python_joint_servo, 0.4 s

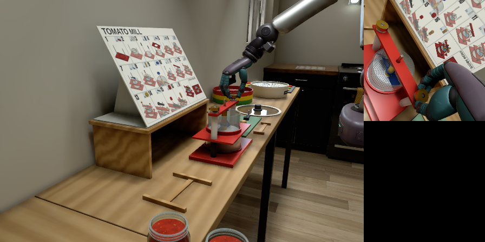R joints 37 18 47 114 8 21 -34, 508 97 185, -1 0 -100, 85 53 -1, 19, tips 15 28 124, 24 61 125, 6 63 125, -10 43 56, -22 42 51. Torso joints 708. Base. Camera 195 1101 395, 44 -85 -29, -89 -46 0
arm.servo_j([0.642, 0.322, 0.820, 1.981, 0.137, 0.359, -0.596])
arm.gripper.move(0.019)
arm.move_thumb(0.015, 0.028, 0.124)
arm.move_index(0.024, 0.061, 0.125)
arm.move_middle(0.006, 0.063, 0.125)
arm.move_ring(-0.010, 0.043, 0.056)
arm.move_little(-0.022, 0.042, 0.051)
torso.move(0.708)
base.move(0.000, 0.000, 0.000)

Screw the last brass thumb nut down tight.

arm.servo_j([-0.033, 0.193, 0.182, 2.038, -0.310, 0.285, 0.357])
arm.gripper.move(0.004)
arm.move_thumb(0.016, 0.041, 0.120)
arm.move_index(0.023, 0.054, 0.123)
arm.move_middle(0.006, 0.055, 0.122)
arm.move_little(-0.021, 0.042, 0.051)
